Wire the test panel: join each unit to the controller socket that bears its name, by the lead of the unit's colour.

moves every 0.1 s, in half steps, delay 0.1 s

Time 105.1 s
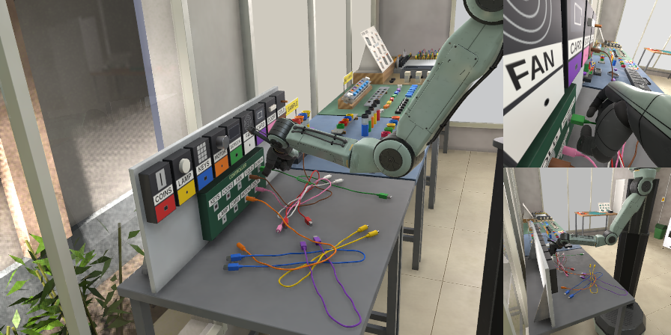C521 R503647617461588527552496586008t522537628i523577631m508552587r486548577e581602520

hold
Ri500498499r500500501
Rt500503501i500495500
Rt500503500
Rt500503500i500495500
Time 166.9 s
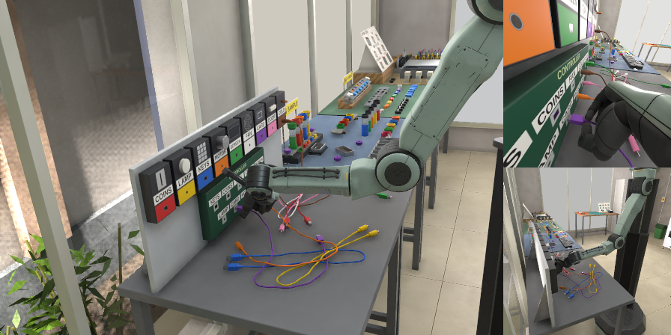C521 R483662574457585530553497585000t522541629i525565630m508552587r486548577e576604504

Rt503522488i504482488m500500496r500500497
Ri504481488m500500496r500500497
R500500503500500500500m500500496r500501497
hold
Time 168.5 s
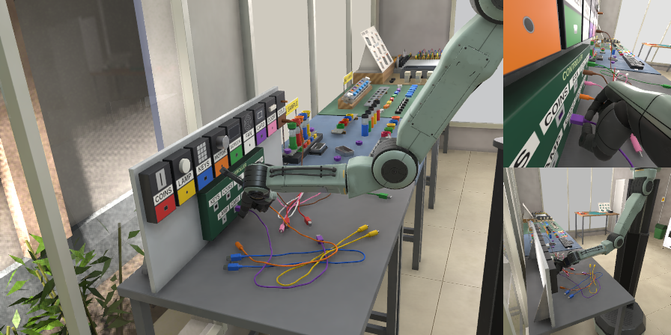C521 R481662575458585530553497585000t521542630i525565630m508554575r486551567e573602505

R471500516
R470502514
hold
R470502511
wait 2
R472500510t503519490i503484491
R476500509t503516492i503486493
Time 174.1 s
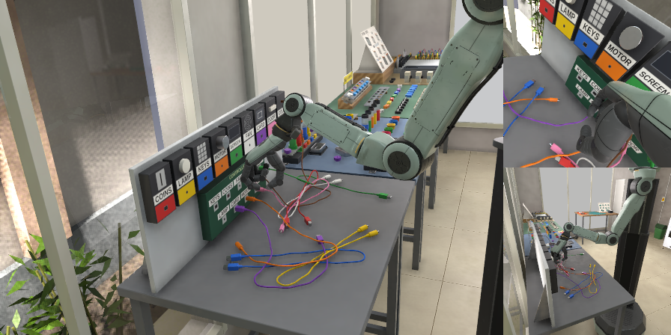C521 R497641568506599490401507509010t522536628i524577630m508552589r487548579e586605520

hold
hold
B497500500
B490500500
B479500500
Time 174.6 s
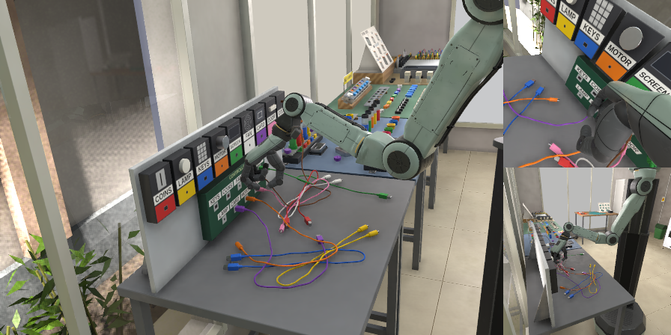C521 R498641568506599490401506508010t522536628i524577630m508552589r487548579e588604521

R506498501 B469500500
B459500500
B452500500
B447500500
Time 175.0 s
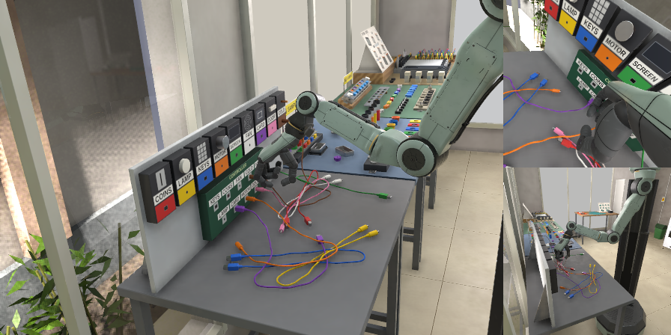C521 R512641573506599490401507508010t522536628i524577630m508552589r487548579e604604526

B445500500
B444500500
B445500500
B449500500
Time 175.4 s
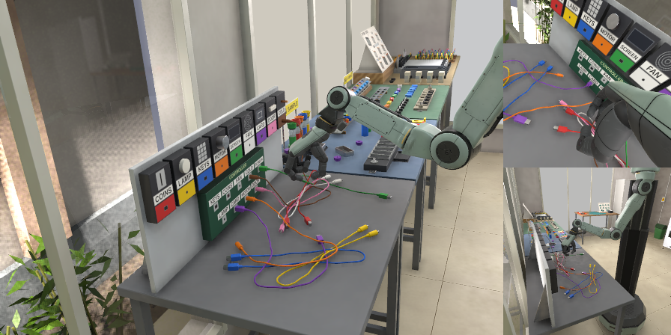C521 R536641581505599490401506508010t522536628i524577630m508552589r487548579e628604534

B455500500
B462500500
B471500500
B483500500
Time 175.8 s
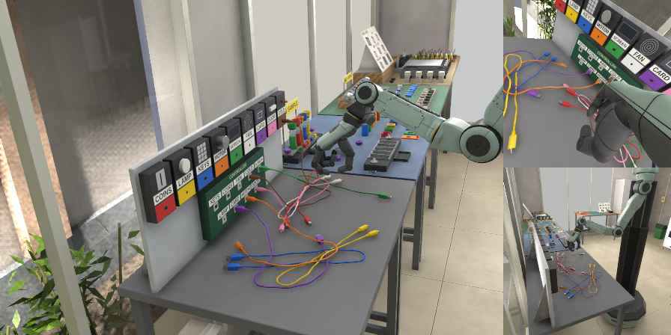C521 R554641587505599490401506508010t522536628i524577630m508552589r487548579e644604539

B494500500
hold
hold
hold
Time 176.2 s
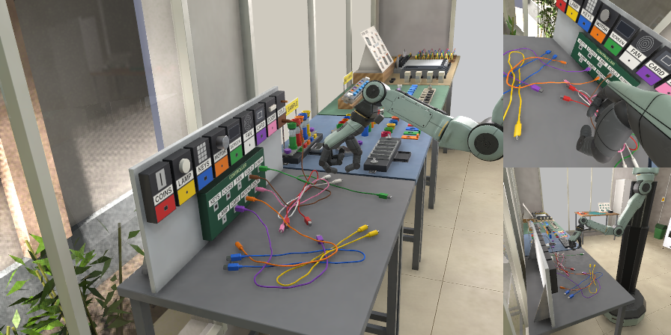C521 R557641588505599490401506509010t522536628i524577630m508552589r487548579e646604540

hold
hold
hold
hold
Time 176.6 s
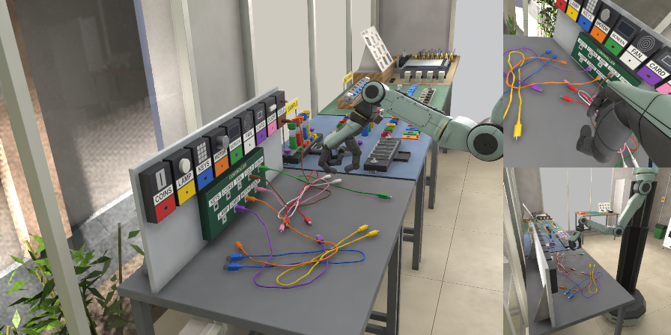C521 R557641588505599490401506508010t522536628i524577630m508552589r487548579e645604540

R500502490503488500500
R502504477504474499500
R504510461509456498500
R505514447514438499500
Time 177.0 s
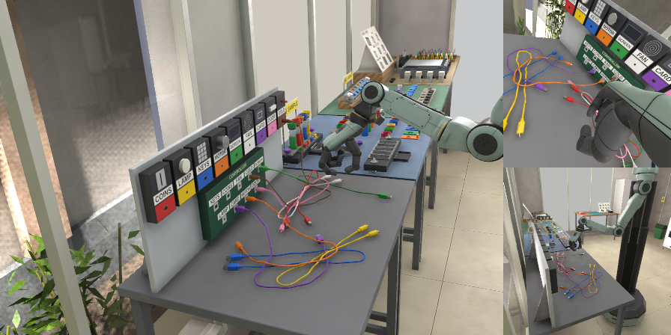C521 R557642584507600494400507495010t522536628i524577630m508552589r487548579e645604539

R505518437516428500500
R505522437515426503500
R506524435515424506500
R508524437514424507500
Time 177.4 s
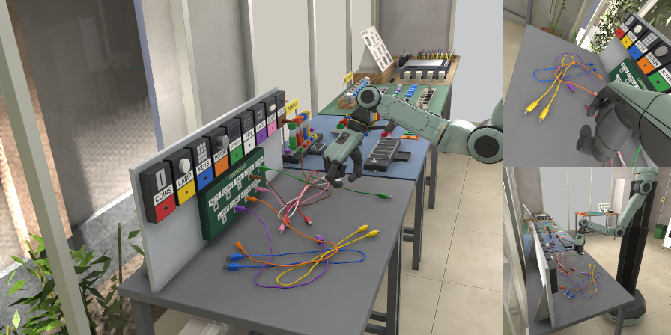C521 R558645573506599508414509450010t522536628i524577630m508552589r487548579e644605536

R508524437512424508500
R506528438510424510500
R507530440507424512500
R507530440506424513500
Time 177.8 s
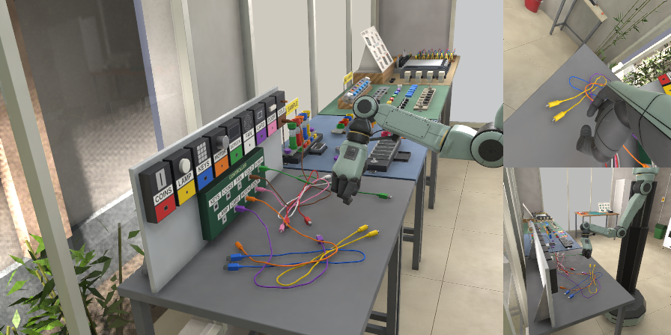C521 R558651559491598518455512411010t522536628i524577630m508552589r487548579e644606532

R509530441506424516500
R508532444503426516500
R508534450500434513500
R505534459499446511500
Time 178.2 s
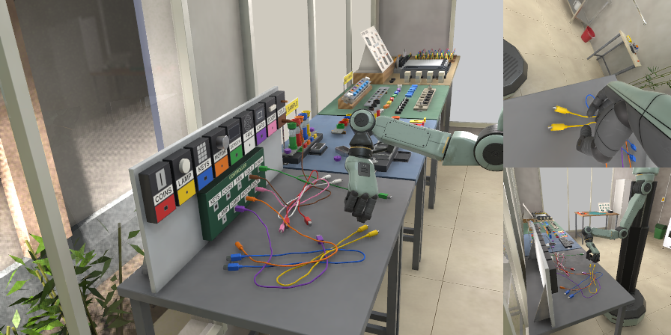C521 R560659544468594509516515402010t522536628i524577630m508552589r487548579e643607528

R502528477498468507500
R501520492500486503500
R500510497
hold
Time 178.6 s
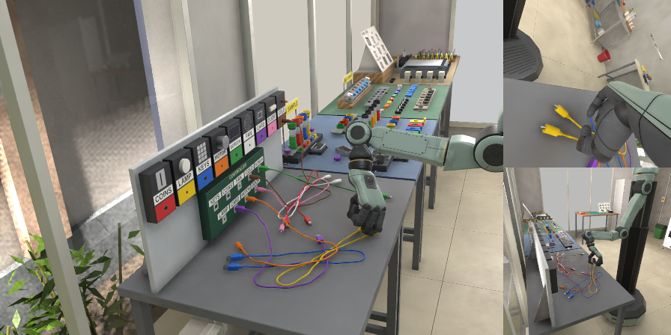C521 R560665539463593501536516408010t522536628i524577630m508552589r487548579e643607527

R500500500500500500500
hold
R503500503
R511500507500498500500
R520502512500496500500
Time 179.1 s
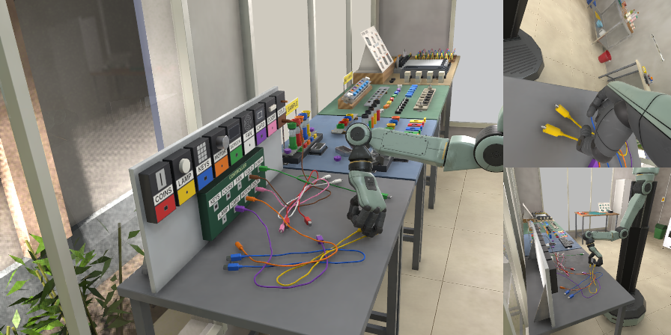C521 R560665539463593501536516408010t522536628i524577630m508552589r487548579e643607527

R532506520500494500500
R539510525500492500500
R529518520
R516526510500498500500
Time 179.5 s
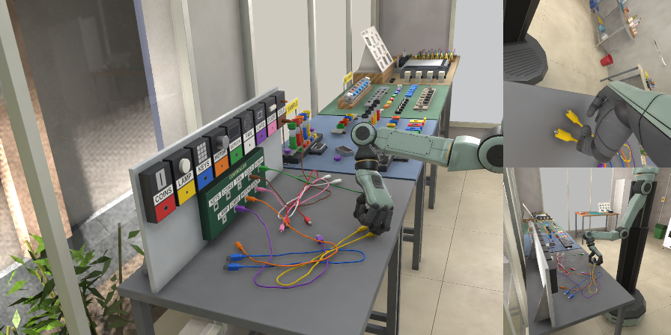C521 R567666544463593499541516410010t522536628i524577630m508552589r487548579e646608528

R508528501499500498500
R505524496499502498500
R505514491495508497500
R506506485491512495500
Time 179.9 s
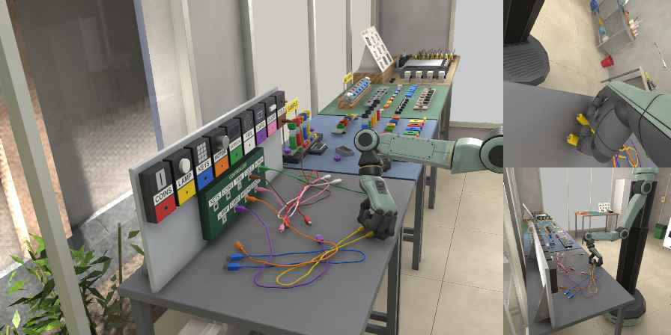C521 R569672544463593498540514410010t522536628i524577630m508552589r487548579e648608528

R507504484489514496500
R507504484489516496500
R507502484486516496500
R505502488487514497500
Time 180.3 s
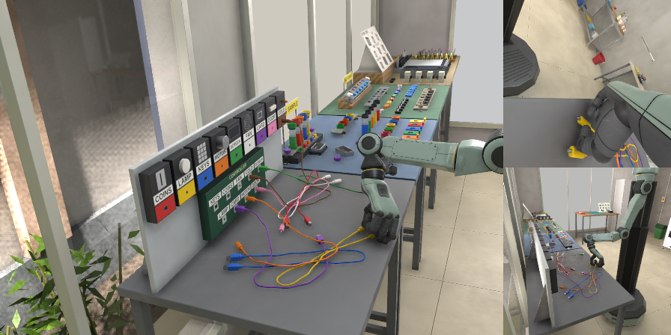C521 R571673541466594495531506405010t522536628i524577630m508552589r487548579e649609527

R503504495493510498500
R500504500
hold
hold
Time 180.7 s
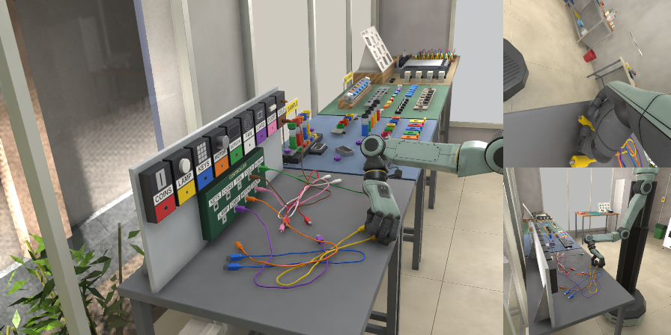C521 R571673539467594492524500403010t522536628i524577630m508552589r487548579e650609527

R498502504t500503500i500497501
R498502507t500505500i500496501
R498502507
Ri500496500
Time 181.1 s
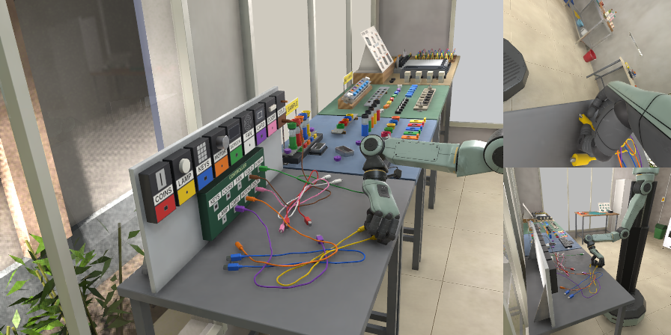C521 R571673540467594492524500403004t522540628i524574630m508552589r487548579e650609528

Ri500496500
Rt500501500i500496500
Rt500503500i500499501
Rt500503498i500498499
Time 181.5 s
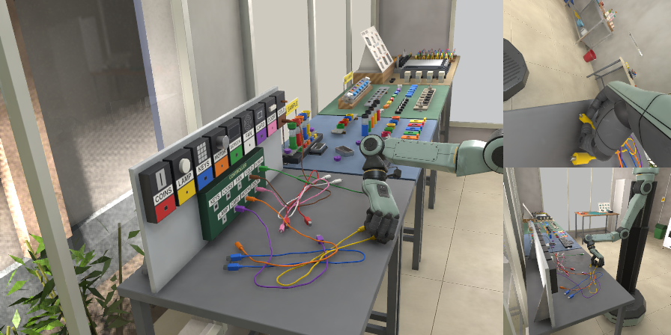C521 R571673540467594492524500403001t522541629i524570630m508552589r487548579e650609528

Rt502510494i502490495m500500497r500501497
Rt503517490i504483490m500500496r500500496
Rt503518490i504482489m500500496
Rt502519490i504481489m500500496r500500497
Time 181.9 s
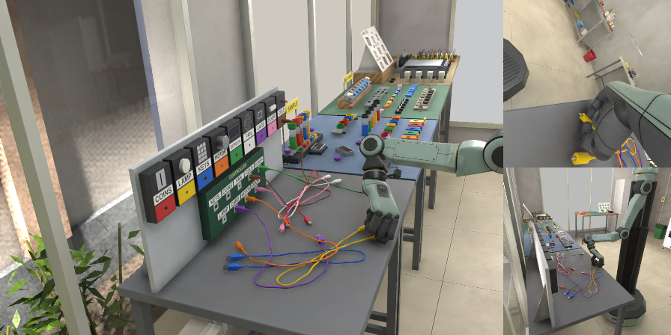C521 R571673540467594492524500403000t523543627i524570630m508552585r487548576e650609528

Rm500500496r500500497
Rm500500496r500500497
Ri504480488m500500496r500501497
Rm500500496r500501497
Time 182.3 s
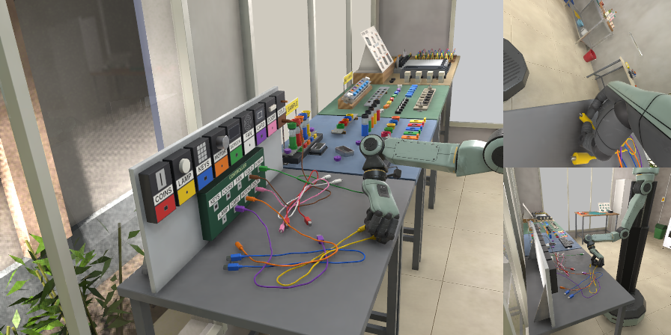C521 R571673540467594492524500403000t523543628i525570630m508552580r487549572e650609528

R500496500
R500490500m500501498r500501497
R497476500500500500500t502518491i503483489m500501498
R496464495500504497500t502513494i502486492m500501498r500501498
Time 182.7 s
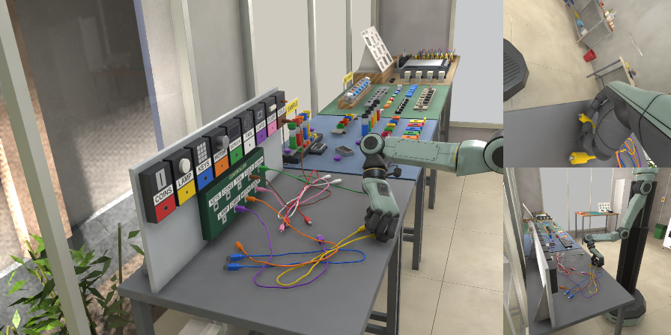C521 R571672540467594492524500403000t522543628i525569630m508553577r487550569e650609528

R488462482502514490500t501509496i501490494m500501498r500501498
R478468467503526482500t502507497i502491495r500502499
R469478453501538473500
R463486445499548467500t501509496i502490494
